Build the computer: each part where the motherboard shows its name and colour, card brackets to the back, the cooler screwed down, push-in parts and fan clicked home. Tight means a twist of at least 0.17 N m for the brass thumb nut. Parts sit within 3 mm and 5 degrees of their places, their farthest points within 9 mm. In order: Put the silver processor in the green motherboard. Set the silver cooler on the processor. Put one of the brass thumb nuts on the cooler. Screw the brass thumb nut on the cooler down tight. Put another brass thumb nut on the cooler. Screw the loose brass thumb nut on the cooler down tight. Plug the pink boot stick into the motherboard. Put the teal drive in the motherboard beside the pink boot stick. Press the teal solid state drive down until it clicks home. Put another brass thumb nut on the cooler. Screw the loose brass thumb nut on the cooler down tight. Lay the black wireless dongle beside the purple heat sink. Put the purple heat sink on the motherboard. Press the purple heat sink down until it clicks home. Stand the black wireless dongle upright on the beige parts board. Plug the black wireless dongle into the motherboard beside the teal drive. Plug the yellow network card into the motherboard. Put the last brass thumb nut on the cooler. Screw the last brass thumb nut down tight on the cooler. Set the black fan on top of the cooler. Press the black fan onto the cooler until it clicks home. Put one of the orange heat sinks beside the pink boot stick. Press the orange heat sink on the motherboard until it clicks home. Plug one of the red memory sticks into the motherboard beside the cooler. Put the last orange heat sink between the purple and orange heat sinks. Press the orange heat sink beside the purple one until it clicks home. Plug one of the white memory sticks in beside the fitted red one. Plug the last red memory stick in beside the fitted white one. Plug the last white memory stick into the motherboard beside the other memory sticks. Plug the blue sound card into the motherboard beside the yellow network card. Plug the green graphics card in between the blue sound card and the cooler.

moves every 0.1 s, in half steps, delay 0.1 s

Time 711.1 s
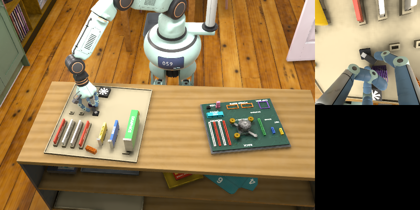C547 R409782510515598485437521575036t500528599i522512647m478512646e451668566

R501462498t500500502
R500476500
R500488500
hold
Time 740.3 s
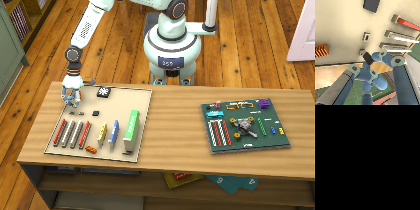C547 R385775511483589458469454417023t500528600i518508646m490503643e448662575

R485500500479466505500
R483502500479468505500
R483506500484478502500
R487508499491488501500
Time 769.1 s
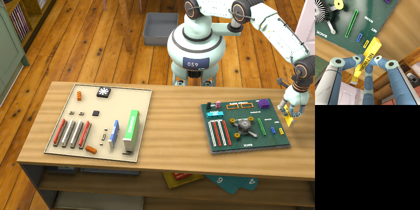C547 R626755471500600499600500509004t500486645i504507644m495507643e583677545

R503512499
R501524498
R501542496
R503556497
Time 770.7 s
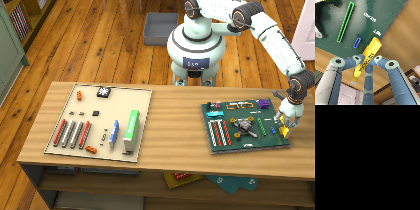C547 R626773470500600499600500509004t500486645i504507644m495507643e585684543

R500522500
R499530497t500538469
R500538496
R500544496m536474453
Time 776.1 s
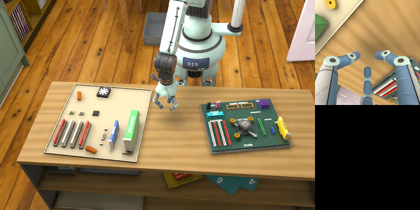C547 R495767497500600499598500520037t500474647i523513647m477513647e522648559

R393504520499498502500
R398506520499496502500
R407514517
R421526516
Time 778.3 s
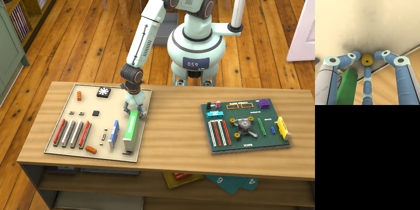C547 R462786504499600500597501523037t500474647i523513647m477513647e500664555

hold
Rt500506500i495498500m504497500
hold
Rt500506500i495498500m504497500
Rt500506500i495497500m505498500
Rt500506500i496497500m505498500
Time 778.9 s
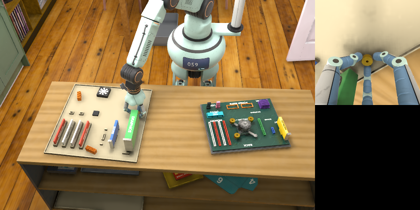C547 R462786504499600500597501523027t500479647i519511647m480511647e500664555

Rt500506500i495497500m505498500
Rt500501500i499499500m502499500
Rt500504497i495497497m504497497
Rt500507496i491494495m509494495
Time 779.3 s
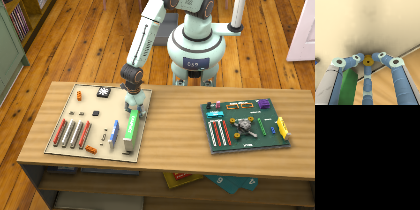C547 R462786504499600500597501523021t500483648i516510648m483510647e500664555

Rt500510495i488493493m511493494
R500498500
R500490500
R500478500m511495495
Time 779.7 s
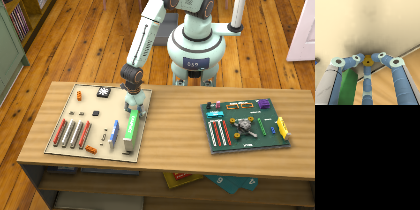C547 R462786504499600500597501523019t500484646i515509646m484509646e500664555

R503456497
R512436496
R532430491500498500500
R553434485
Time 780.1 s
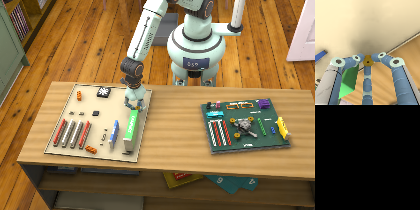C547 R463775503499600499597501523019t500484646i515509646m484509646e502659558

R576448476500496500500
R593462472501494498500
R602476470501494498500
R604488470500494500500
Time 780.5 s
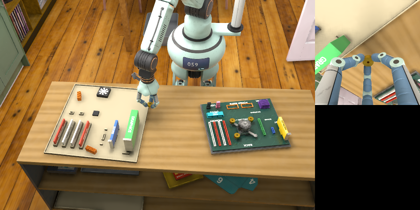C547 R481765498499600499596501527019t500484646i515509646m484509646e512651560

R602492470500494500500
R607492469501494498500
R605492468501494498500
R605490468500494500500
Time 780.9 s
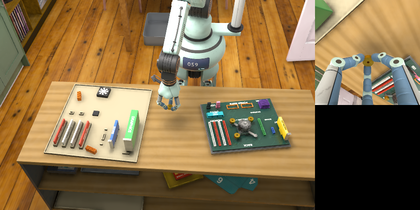C547 R504763491499600500595501531019t500484646i515509646m484509646e524648558

R605490468500494500500
R605492468499496497500
R605492468499496497500i490492494
R604492470500494500500
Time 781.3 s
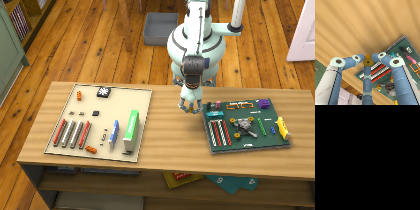C547 R527761484499600499594501534019t500484646i515509646m484509646e534648555

R605492468500494500500
R606494467501494498500
R605492468501494498500
R604492470498494499500
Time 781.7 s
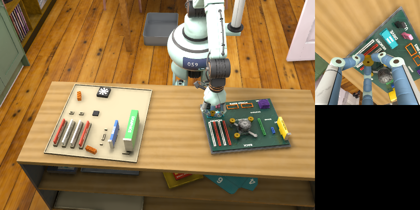C547 R550759477499600500592501539019t500484646i516509646m485509646e545651552

R605492468498494499500
R605492468500494500500
R606496467501494498500
R605504468499494497500
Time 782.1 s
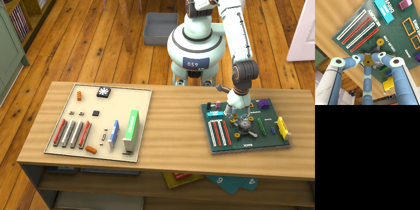C547 R573757470499600500590501543019t500484646i516509646m485509646e555657548

R593520472498496499500i489494495
R580536476500496500500
R557552482
R532556489498498499500
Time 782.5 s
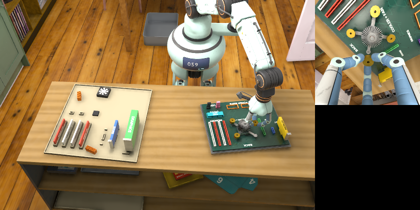C547 R592763464499600500589501546019t500484646i516509646m485509646e566669542

R517546496
R504528500
R500514500
hold
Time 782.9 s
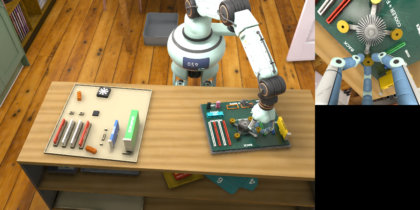C547 R595772463499600499589501546019t500484646i516509646m485509646e569676539

hold
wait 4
R498498499
hold
hold
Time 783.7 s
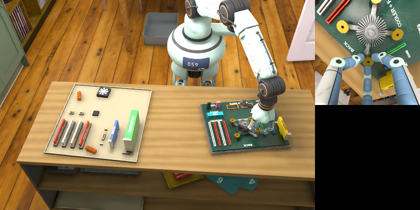C547 R595772463499600499589501546019t500484646i516509646m485509646e569676539

hold
R500506500501498498500
R498514499
R496518499501500498500
R496516499501500498500
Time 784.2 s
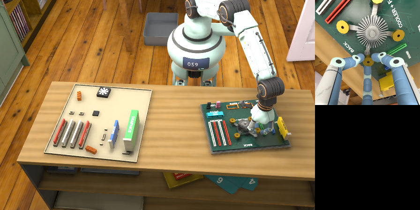C547 R595773463500600499588500547019t500484646i516509646m485509646e569677539

R498514499
R500514500
R502512501
R500510500
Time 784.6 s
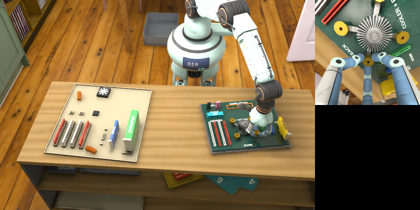C547 R594777463501600500588499547019t500484646i516509646m485509646e568678538

R500506500
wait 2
R500498500t500504498i494496497m506498497
Rt500501500i499500500m501500500
Rt500498500i502501500m498501500
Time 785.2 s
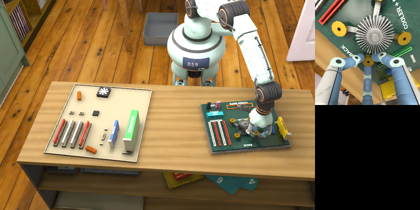C547 R594778463501600500588499547020t500483647i516510647m484510647e568679538

Rt500496500i504502500m496502500
Rt500490500i508504500m492504500
Rt500490500i507504500
Rt500494500i504502500m496502500
hold
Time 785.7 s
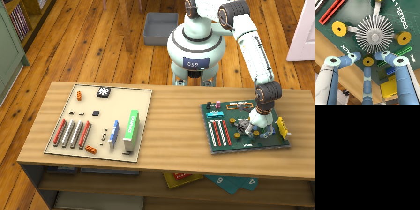C547 R594778463501600500588499547037t500474647i523513647m477513647e568679538

R501500503
R504498523
R512498541
R522498541
R532500528
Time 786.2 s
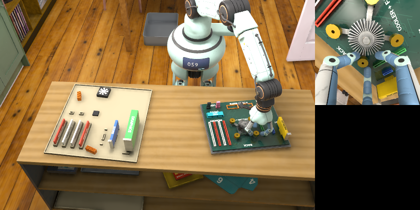C547 R596777467501600500588499547038t500473647i524514647m477513646e569675540

R538500508
R538500496
R531500480
R521502469t500499500
